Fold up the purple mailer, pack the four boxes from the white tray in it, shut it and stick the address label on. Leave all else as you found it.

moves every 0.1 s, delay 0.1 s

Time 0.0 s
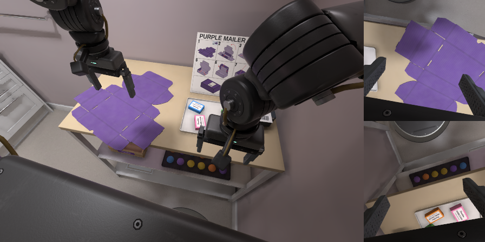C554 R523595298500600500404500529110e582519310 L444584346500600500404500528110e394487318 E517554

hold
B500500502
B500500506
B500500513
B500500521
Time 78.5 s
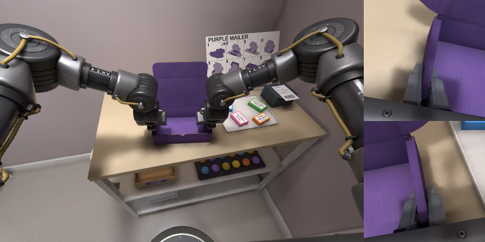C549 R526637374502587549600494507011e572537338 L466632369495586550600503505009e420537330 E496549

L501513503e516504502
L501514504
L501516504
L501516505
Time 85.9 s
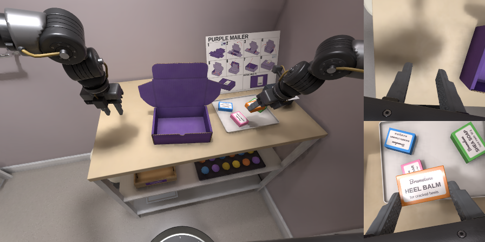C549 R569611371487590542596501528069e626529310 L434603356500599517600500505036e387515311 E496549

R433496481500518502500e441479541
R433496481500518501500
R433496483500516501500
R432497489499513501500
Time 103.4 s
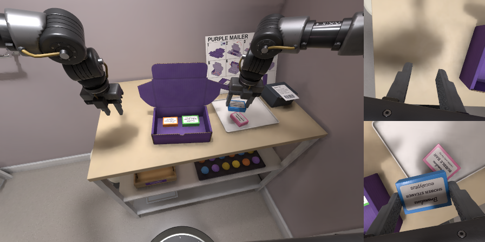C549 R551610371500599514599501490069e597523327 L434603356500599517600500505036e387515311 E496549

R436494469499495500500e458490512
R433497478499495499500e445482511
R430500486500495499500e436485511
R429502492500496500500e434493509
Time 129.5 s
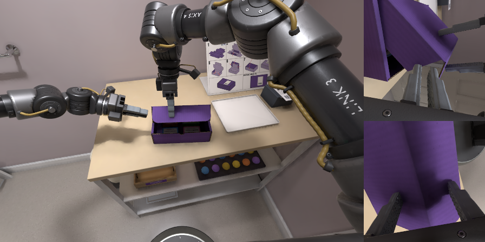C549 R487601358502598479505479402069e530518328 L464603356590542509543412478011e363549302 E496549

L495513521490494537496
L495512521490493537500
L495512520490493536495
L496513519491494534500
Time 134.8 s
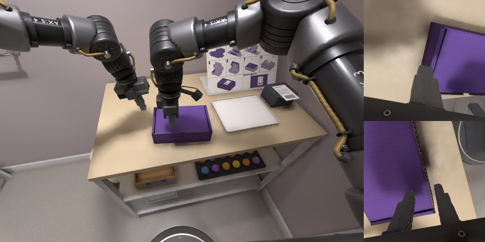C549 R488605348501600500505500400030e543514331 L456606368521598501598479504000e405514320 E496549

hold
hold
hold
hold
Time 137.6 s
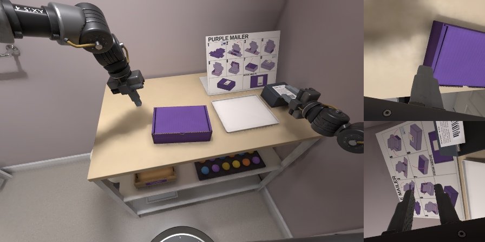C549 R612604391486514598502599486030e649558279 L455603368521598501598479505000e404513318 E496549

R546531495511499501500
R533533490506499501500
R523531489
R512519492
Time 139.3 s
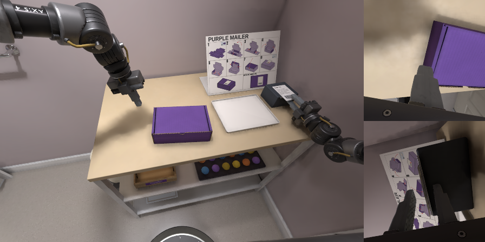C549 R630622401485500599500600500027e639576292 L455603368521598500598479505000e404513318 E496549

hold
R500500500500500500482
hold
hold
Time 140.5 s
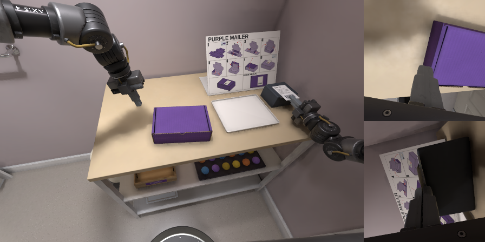C549 R630621402485500599500600500000e639575292 L455603368521598500598479505000e404513318 E496549

R500483501e505485498
R500479500
R501473496
R500471493
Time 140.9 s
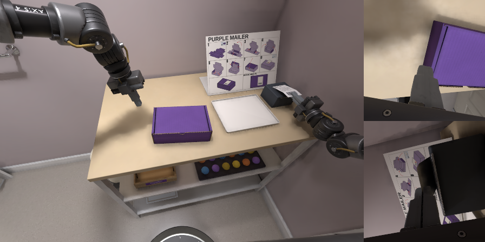C549 R630615402486500599500600500000e642569290 L455603368521598500598479505000e404513318 E496549

R501478494
hold
R500498500
hold
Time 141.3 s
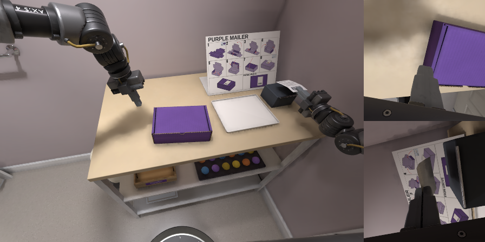C549 R630608401485500599500600500000e645565287 L455603368521598501598479505000e404513319 E496549

hold
hold
R483500494 L503499500
R465500488500501500500 L506499502501499499500
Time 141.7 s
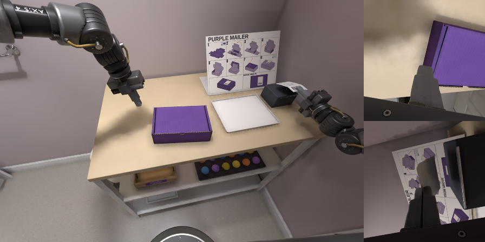C549 R630608401485500599500600500000e645565287 L455603368521598500598479505000e404513318 E496549

R448500483500502500500 L509499503502499499500
R442499480500503500500e497501506 L510499503503499499500
R437499479 L512499503503500499500
R438499480500502500500 L513499504503499498500
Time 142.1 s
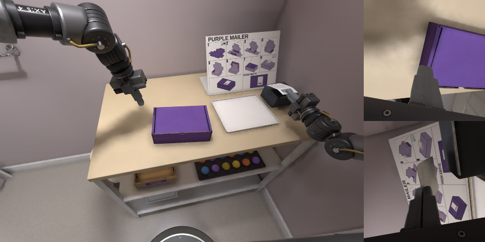C549 R610608394488501599500600499000e644566288 L458602369522597503597478505000e405513319 E496549

R438501480500502500500 L513499505503499498500
R438501480500502500500e479522525 L514499505503499498500e506498501
R437501479500502500500e475532524 L516499506504499498500e507498502
R437500480501502500500e471546518 L517498506504498498500
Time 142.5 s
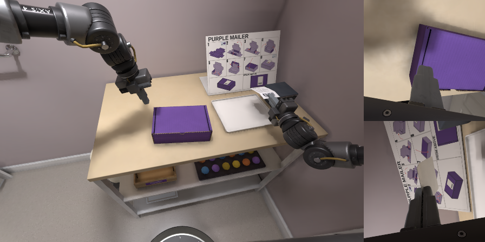C549 R586608386491501600501600499000e637574296 L463602371525597507597475505000e408513320 E496549

R438500480501503500500e468562509 L518498506505498498500
R439500480e459570504 L519498506505499498500
R438500479501503500500e450578498 L520499506505499498500
R438499479501503500500e438582490 L520498507505498498500
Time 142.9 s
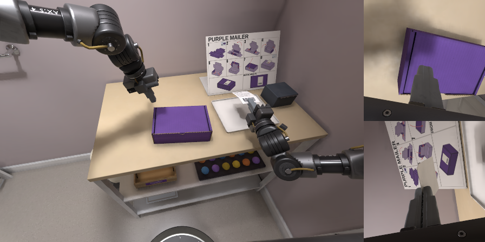C549 R563608378494501600501600499000e623599298 L470601373527595514596472505000e410514321 E496549

R438500479501503500500e427583480 L519498507505498498500
R439499479501503500500e418578471 L519498506504499497500
R439500479501503500500e409570463 L517498505504499497500
R438499478501503500500e403559455 L516498506504499498500
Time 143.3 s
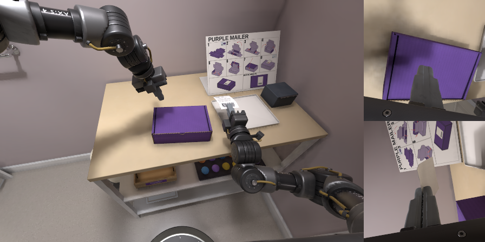C549 R542608371496501600501600499000e602622292 L477601375529594519595470506000e413514321 E496549

R438499479501503500500e401546448 L515498505504498498500
R438499479501503500500e402532443 L515498505504499498500
R441500480e408519443 L514499504503499498500
R446502481501502500500e425507453 L514499504503499499500
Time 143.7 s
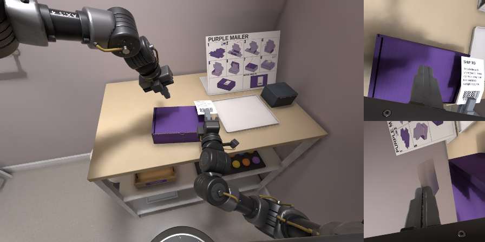C549 R515608362500501600500600499000e555642268 L484600378531592525594466506000e417516323 E496549

R460511486 L525502503
R475519491500501500500 L536505503
R491523496 L541513503
R498521499500500500500 L536519502
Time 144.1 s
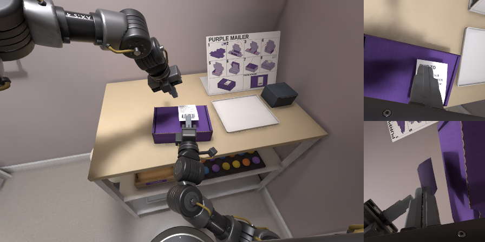C549 R502612357503501600501600499000e544643259 L494601379532591527594466506000e427518325 E496549

R500518500 L522525501
R499514500 L508527500
R499508500 L500530500
L499530500
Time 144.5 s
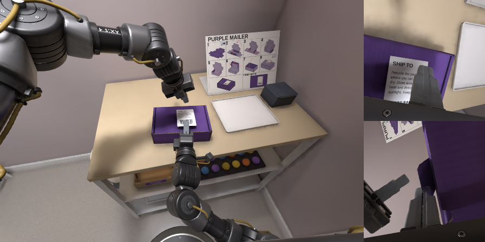C549 R501619357502501600501600499000e546643258 L501611380531591527594466506000e432526327 E496549

L500527500
L500521500
L500513500
L500508500
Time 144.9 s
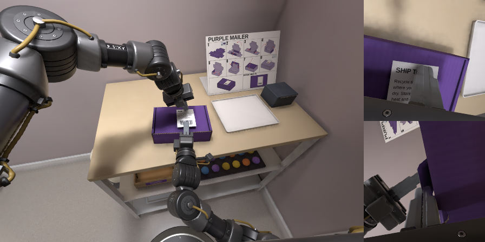C549 R501619357502500600501600499000e546643258 L501620380532591527594466506000e432532329 E496549

hold
hold
hold
R500499500500500500514
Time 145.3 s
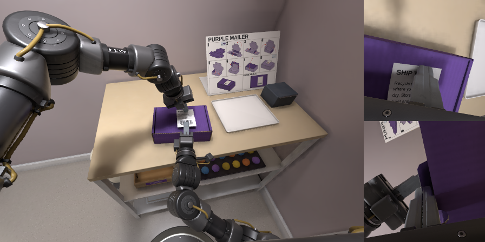C549 R501619358502501600501600499000e546643258 L501621380532591527594466506000e432532329 E496549

R500496499500500500512
R500496494
R500498487
R500499477
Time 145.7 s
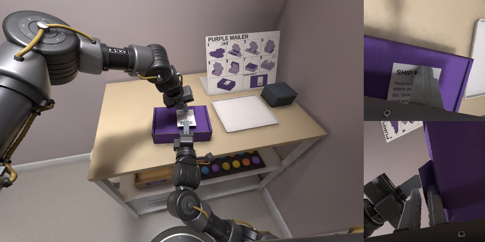C549 R501618356503501600501600499012e546643257 L502621379532591527594466506000e432532329 E496549

R499496467500500500508
R499490467 L500497501
R501485472500500500522 L500492499
R514483483e502500482 L500487491e496485497
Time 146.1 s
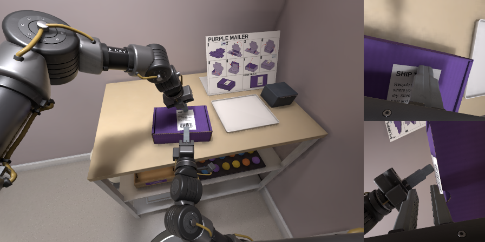C549 R501614344502501600501600499034e544644248 L501620379532591527594466506000e432531329 E496549

R529481492500500500516e513502490 L501487481
R542480497e522503497 L502495474
R545480498501500500512e524503500 L503504475
R540483498e517502492 L501512484
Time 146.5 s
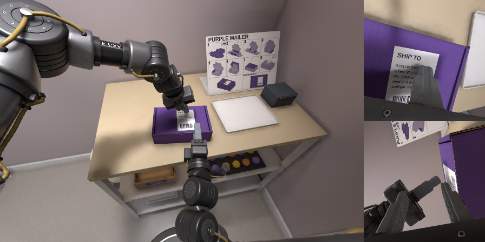C549 R514607342502501600501600499060e551645245 L502618371532591527594466506000e430527328 E496549

R532486499e509501489 L500514493
R519491499e503500492 L499512498
Re502499498
L500497500
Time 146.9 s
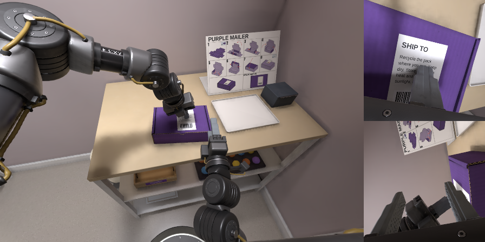C549 R523603341502501600501600499060e553645242 L502621369532591527594466506000e430529328 E496549

L500491499
R500500500 L500486491
L501486481
L501494474
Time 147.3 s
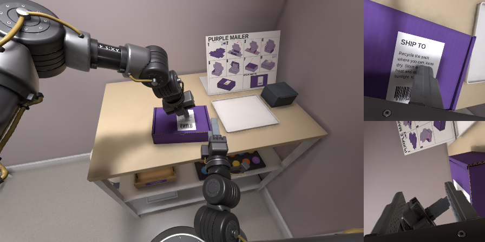C549 R523603341502500600501600500060e554645242 L502617366532591527594466506000e428526327 E496549

L502504475
L501512484
L500514493
L500511499
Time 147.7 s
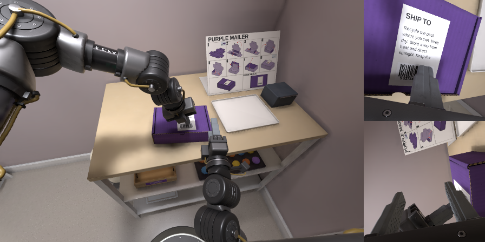C549 R523603341502500600501600500060e554645242 L503620360532591527594466506000e428526327 E496549

L500507500
hold
hold
hold
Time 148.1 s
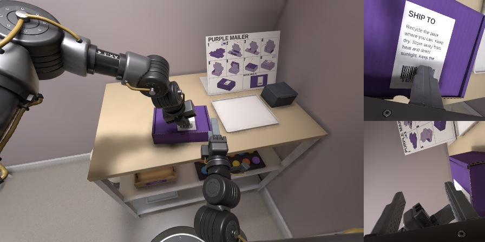C549 R523603341502500600501600500060e554645242 L503622360532591527594466506000e428528328 E496549

hold
hold
R500500501
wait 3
L498486499500500500514e498488497
L494470498500500500531e493475493
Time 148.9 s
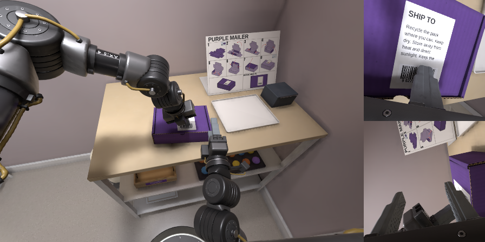C549 R523603342502500600501600500060e554645242 L503622360532591527594466506000e428527328 E496549

L483458495e480465488
L469460491500500500538
L456467487
L449474486500500500519
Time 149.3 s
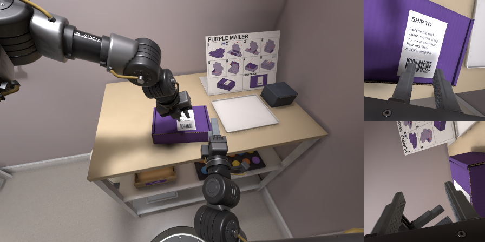C549 R523603342502500600501600500060e553645242 L494607357532591528594466506042e416515323 E496549

L449480486
L455483487500500500506
L463486489e464489482
L472489491e474490484
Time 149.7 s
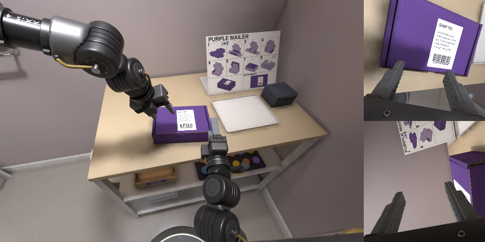C549 R523603341502500600501600500060e554645242 L476599352532590528594465506060e399510315 E496549

L484494495
L494498498
hold
hold
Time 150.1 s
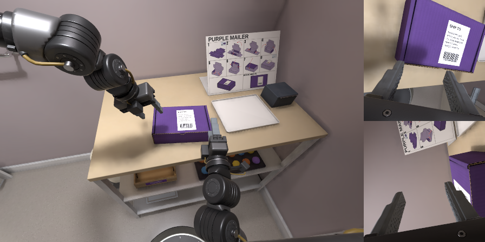C549 R523603342502500600501600500060e554645242 L471597350532591528594465506060e395509313 E496549

hold
hold
hold
hold
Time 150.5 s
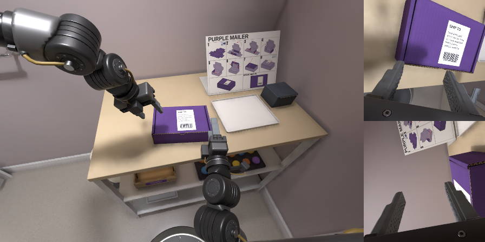C549 R523603342502500600501600500060e554645242 L471597350532591528594465506060e395509313 E496549

hold
hold
hold
hold
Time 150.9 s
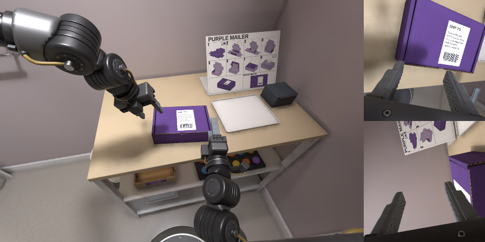C549 R523603341502500600501600500060e554645242 L471597350532591528594465506060e395509313 E496549

hold
hold
hold
hold
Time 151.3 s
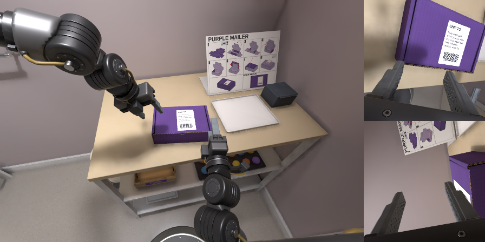C549 R523603341502500600501600500060e554645242 L471597350532591528594465506060e395509313 E496549

done
